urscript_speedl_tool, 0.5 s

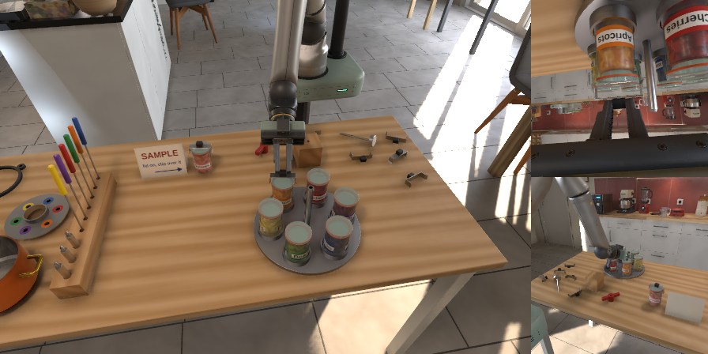R 34 531 572, -2 43 -90, 100 0 -2, 17. Base. Camera 667, -1 70 71, 100 2 0

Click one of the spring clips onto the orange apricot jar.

speedl(in_tool([0.036, -0.001, 0.020, 0.00, 0.05, 0.00]), a=5)
rq_move(237)
set_base([0.000, 0.000, 0.000])
